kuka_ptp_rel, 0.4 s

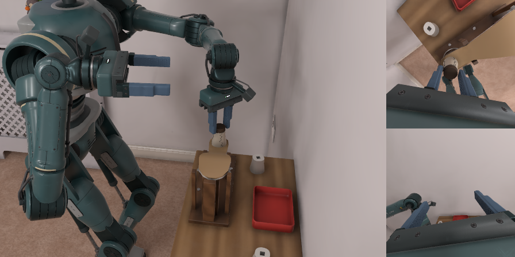R joints 24 42 35 143 -114 82 13, 403 -314 1259, 95 30 -7, 30 -96 0, 110. L joints 86 -5 -79 64 -98 99 28, 480 -89 1003, -1 1 -100, -65 -76 0, 37. Torso joints 409. Base. Camera 627 -955 1594, -21 80 -56, 97 25 0

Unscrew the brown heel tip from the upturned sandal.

R: PTP_REL {A1 -0.03, A2 -0.02, A3 0.06, A4 -0.02, A5 0.03, A6 0.00, A7 -0.05}
L: PTP_REL {A1 1.35, A2 0.09, A3 -1.98, A4 -0.17, A5 2.02, A6 -1.18, A7 -50.21}
